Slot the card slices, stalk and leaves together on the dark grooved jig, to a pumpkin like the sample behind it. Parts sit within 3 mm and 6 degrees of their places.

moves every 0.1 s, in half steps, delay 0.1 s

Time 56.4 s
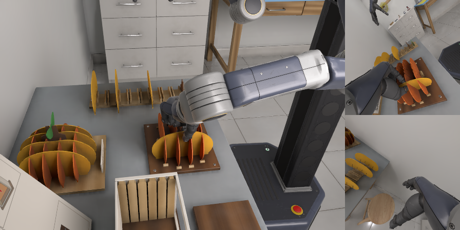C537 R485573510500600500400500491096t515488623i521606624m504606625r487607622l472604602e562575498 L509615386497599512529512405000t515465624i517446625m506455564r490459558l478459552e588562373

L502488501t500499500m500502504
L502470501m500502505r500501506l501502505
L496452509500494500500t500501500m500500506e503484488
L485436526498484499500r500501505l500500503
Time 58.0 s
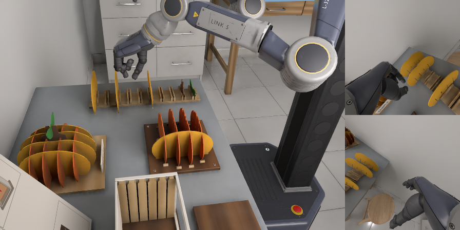C537 R484573510500600500400500491096t515488623i521606624m504606625r487607622l472604602e562575498 L471602434493600503599507492001t515465624i516441625m506457574r491460566l479461559e565569388

L449522572496450499500
L472544541496472502500
L491554513499488502500
L501544503
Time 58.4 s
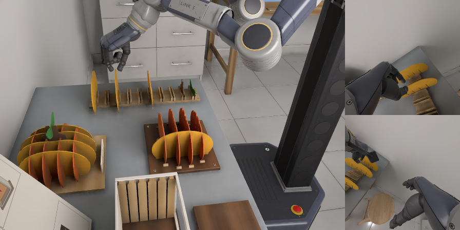C537 R484573510500600500400500491096t515488623i521606624m504606625r487607622l472604602e562575498 L460607449493600499596507527001t515465624i516441625m506457574r491460566l479461559e548567404

L503526499
hold
L502502501
hold
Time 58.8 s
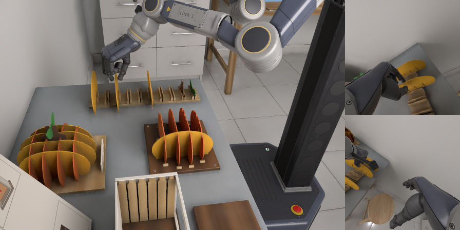C537 R485573510500600500400500491096t515488623i521606624m504606625r487607622l472604602e562575498 L460614449493600499596507528001t515465624i516441625m506457574r491460566l479461559e549569406

hold
hold
L503498499
L504498498
hold
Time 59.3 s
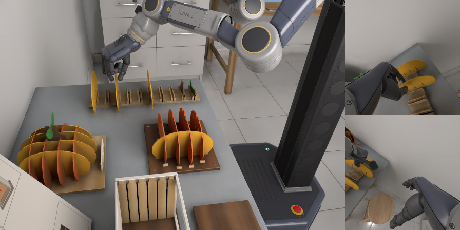C537 R485573510500600500400500491096t515488623i521606624m504606625r487607622l472604602e562575498 L460614449493600499596507528001t515465624i516441625m506457574r491460566l479461559e549569406

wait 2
Lt500496500i500504500
hold
Li500505500
Lt500497500i501505500
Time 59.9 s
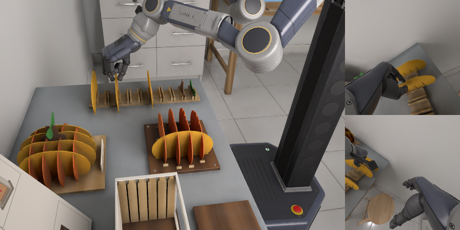C537 R485573510500600500400500491096t515488623i521606624m504606625r487607622l472604602e562575498 L460614449493600499596507528000t515463624i516444626m506457574r491460566l479461559e550569406

Lt500497501i501505500
Lt500497500
Lt500498499i500504498m500500499r500500499
Lt501494497i501508497m500500497r500500497l500500498
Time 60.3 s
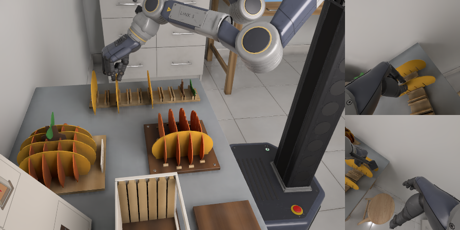C537 R485573510500600500400500491096t515488623i521606624m504606625r487607622l472604602e562575498 L460614449493600499596507528000t515461625i517447626m506457574r491460566l479461559e550569406

Lt501493497i501506498
Lt501488497i501506498m500500497r500500497l501500497
Lt501488497m500500497r500500497
Lm500500497l501499498
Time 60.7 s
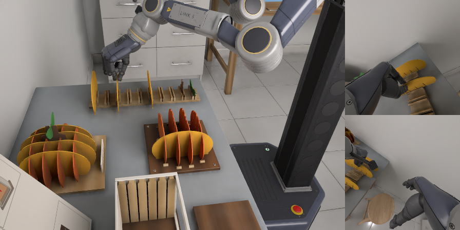C537 R485573510500600500400500491096t515488623i521606624m504606625r487607622l472604602e562575498 L460614449493600499596507528000t515462625i517450625m506457571r491460563l479461557e550569406

L502490501m500500497r499500497l500500498
L502476501
L502452501m500500497r500499497l500500498e486482493
L502430501e481474489
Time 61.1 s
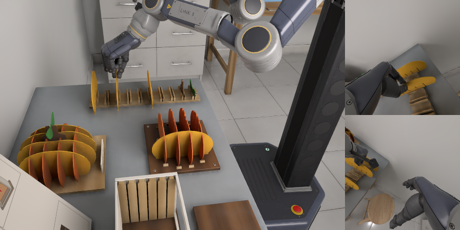C537 R484573510500600500400500491096t515488623i521606624m504606625r487607622l472604602e562575498 L460610449493600499596507529000t515462625i517450625m506457568r490460560l479461555e549569406

L508414491499506502500e487476479
L524406475500520500500t502489497m500499498r499499499l500499499e505480460
L540422455499536497500e532490437
L556456434498552499500e569504423
